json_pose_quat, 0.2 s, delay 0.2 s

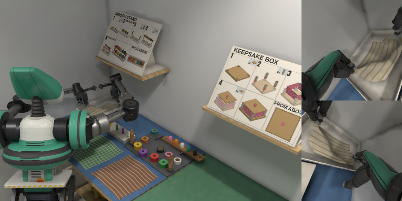R 678 -343 103, -4 -23 -97, 93 35 -12, 80, tips 15 -1 125, 21 94 126, 4 94 126, -12 95 122, -27 94 108. L 675 -138 77, 12 -13 -98, -98 -15 -10, 0, tips 14 -46 123, 22 -48 125, 5 -49 125, -13 -47 122, -28 -48 110. Base. Camera -1309 -505 1165, 88 -3 -47, -3 -100 1
{"right": {"position": [0.678, -0.343, 0.103], "rotation": [0.049, 0.560, 0.820, -0.108], "gripper": 0.080, "thumb": [0.015, -0.001, 0.125], "index": [0.021, 0.094, 0.126], "middle": [0.004, 0.094, 0.126], "ring": [-0.012, 0.095, 0.122], "little": [-0.027, 0.094, 0.108]}, "left": {"position": [0.675, -0.138, 0.077], "rotation": [0.010, 0.752, -0.653, 0.086], "gripper": 0.000, "thumb": [0.014, -0.046, 0.123], "index": [0.022, -0.048, 0.125], "middle": [0.005, -0.049, 0.125], "ring": [-0.013, -0.047, 0.122], "little": [-0.028, -0.048, 0.110]}, "base": [0.000, 0.000, 0.000]}

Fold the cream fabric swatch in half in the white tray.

{"right": {"position": [0.655, -0.372, 0.103], "rotation": [0.044, 0.579, 0.806, -0.110], "thumb": [0.015, 0.000, 0.125], "middle": [0.004, 0.095, 0.126], "ring": [-0.012, 0.094, 0.122], "little": [-0.028, 0.096, 0.107]}, "left": {"position": [0.663, -0.167, 0.077], "rotation": [0.013, 0.737, -0.670, 0.091], "thumb": [0.020, -0.076, 0.107], "index": [0.019, -0.030, 0.117], "middle": [0.005, -0.040, 0.120]}, "base": [0.005, -0.005, 0.051]}
